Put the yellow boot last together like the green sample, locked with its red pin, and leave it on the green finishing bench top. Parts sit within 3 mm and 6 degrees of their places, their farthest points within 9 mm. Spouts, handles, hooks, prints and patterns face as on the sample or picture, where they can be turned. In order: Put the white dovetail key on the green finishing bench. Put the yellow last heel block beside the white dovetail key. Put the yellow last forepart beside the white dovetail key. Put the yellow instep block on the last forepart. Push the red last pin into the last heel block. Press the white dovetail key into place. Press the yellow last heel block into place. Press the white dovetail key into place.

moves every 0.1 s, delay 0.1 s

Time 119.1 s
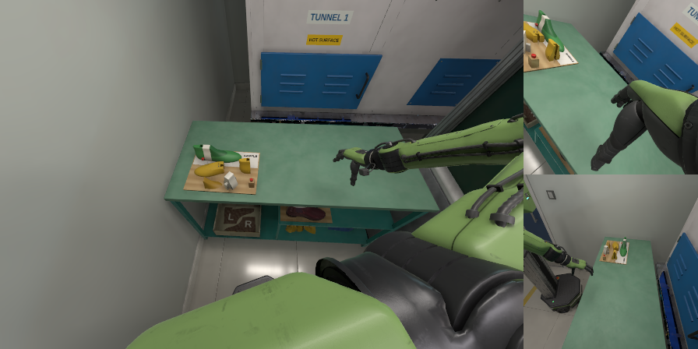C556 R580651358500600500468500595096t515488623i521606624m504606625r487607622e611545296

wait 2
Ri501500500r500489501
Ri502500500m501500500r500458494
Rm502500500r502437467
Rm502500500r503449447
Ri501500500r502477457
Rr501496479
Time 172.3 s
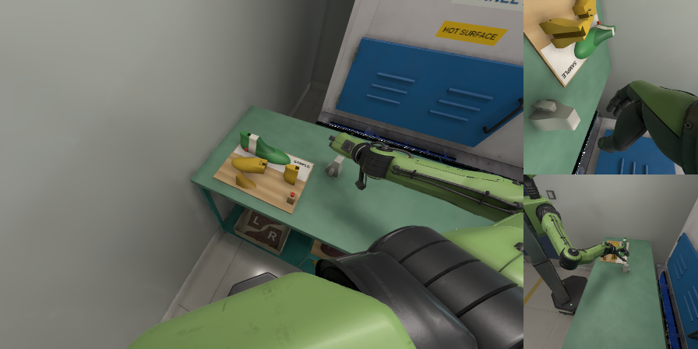C556 R577631370547563562421499561050t515514625i524579625m506579625r490540566e618571275

hold
hold
hold
B500500504
B500500516
B500500534
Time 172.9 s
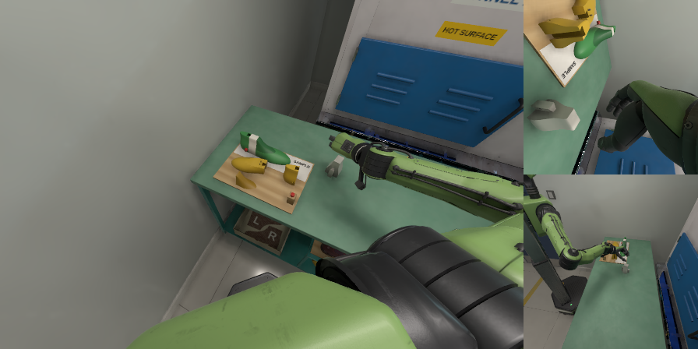C556 R577631370547563562421499561050t515514625i524579625m506579625r490540566e618572275

B500500552
R498500501 B500500563
B500500565
R498499500500499500500 B500500560
B500500549
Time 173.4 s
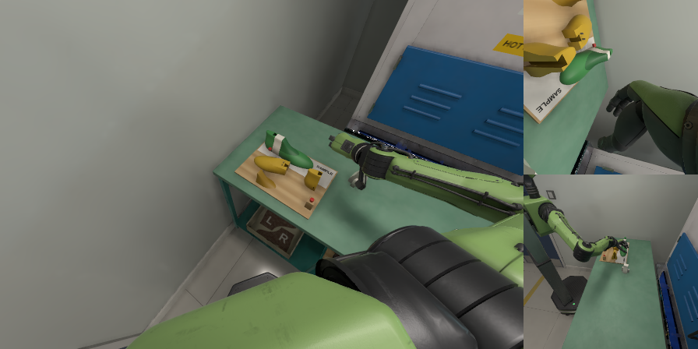C556 R577631370547563562421499561050t515514625i524579625m506579625r490540566e618572274

R500500499500500500500 B500500533
hold
R502500500
hold
hold
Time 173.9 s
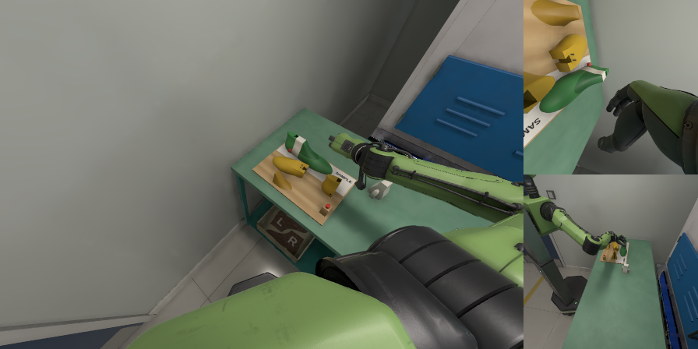C556 R577631370547563562421499561050t515514625i524579625m506579625r490540566e618572275

R499500500
hold
hold
R500500499500501500500
R500501497500505503500
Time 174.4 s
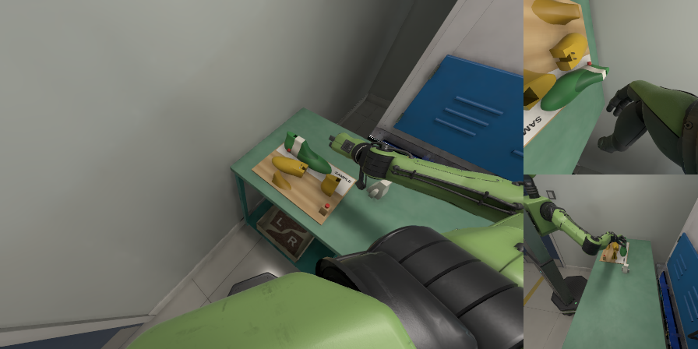C556 R577631370547563562421499561050t515514625i524579625m506579625r490540566e618572275

R499502494500511506500
R498503492500515508500
R498503491500516508500
R498502491500516508500
R498502492499516509500
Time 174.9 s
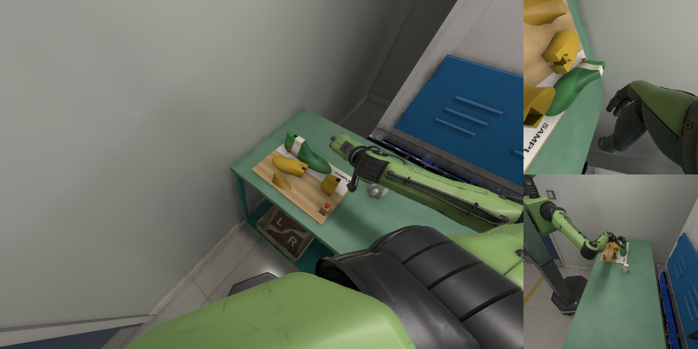C556 R576632367551568553434491574050t515514625i524579625m506579625r490540566e616581271

R498503492499516509500
R498502492499516509500
R498502492499515508500
R498502493499515508500
R498502493499516508500
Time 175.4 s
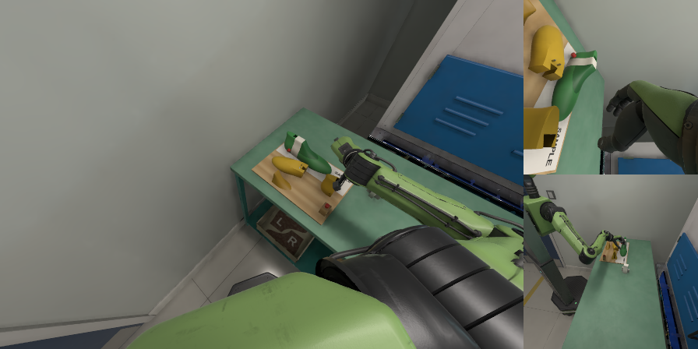C556 R576634362552577537459484590050t515514625i524579625m506579625r490540566e611593268

R498501493499516508500
R498501493498516508500
R498502493498516508500
R497502493498516508500
R497501493498516508500
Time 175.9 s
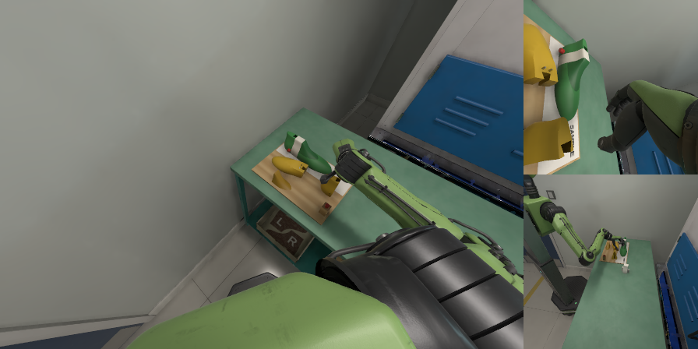C556 R575635358548585520489483598050t515514625i524579625m506579625r490540566e603604268

R497501494498516508500
R497502494498516508500
R497502493498516508500
R496501493498516508500
R496501494497516508500
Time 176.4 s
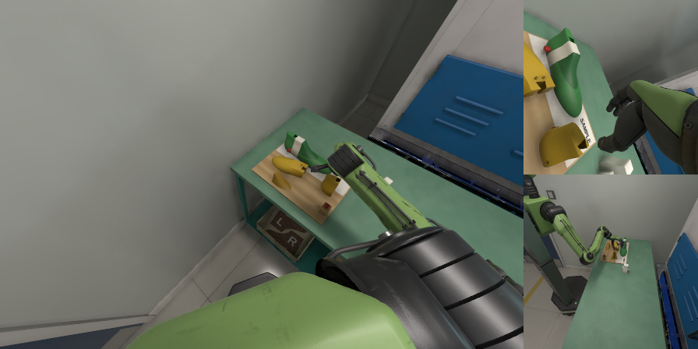C556 R573637354539592505519487597050t515514625i524579625m506579625r490540566e595611271

R496501494497516507500
R496502493497516507500
R495501493498516507500
R496501494498514506500
R496501495498512505500
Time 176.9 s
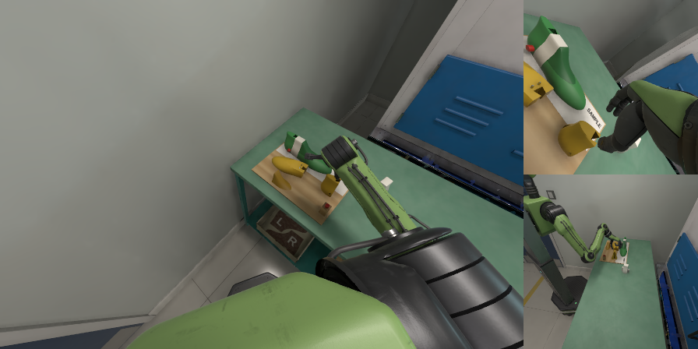C556 R570638350525596491548496588050t515514625i524579625m506579625r490540566e588616275

hold
hold
R500500500500500500500
hold
R500502500
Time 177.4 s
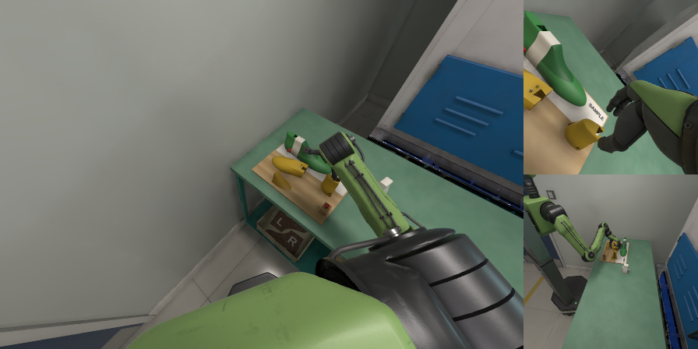C556 R568638348520597487557499582050t515514625i524579625m506579625r490540566e585617277

R501512499501500501500
R502523498501501502500
R503528497501501503500
R503526497502500503500
R502521498502500502500
